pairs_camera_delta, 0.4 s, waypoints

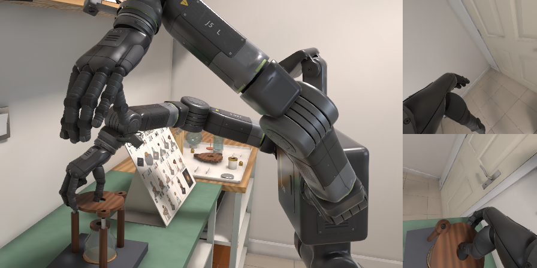R -285 168 1017, -8 97 22, -77 8 -63, 38, tips 15 19 124, 23 73 125, 6 73 125, -11 43 56, -22 41 51. L -146 -14 592, -6 97 23, 44 -18 88, 96, tips 15 12 123, 21 -106 124, 4 -106 125, -13 -107 122, -28 -104 102. Base. Camera 597, 6 -97 -23

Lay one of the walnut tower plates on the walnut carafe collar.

R: position x=+1 y=+2 z=+2 rotation rx=+0.0 ry=+0.3 rz=+0.0 grip=-14 thumb thumb_x=+3 thumb_y=+24 thumb_z=-6 index index_x=-1 index_y=-13 index_z=-3 middle middle_x=-1 middle_y=-11 middle_z=-4 ring ring_x=+0 ring_y=+0 ring_z=+0 little little_x=+1 little_y=-1 little_z=+1 | L: position x=+0 y=+0 z=+0 | base forward=+0 left=+0 turn_left=+0.0
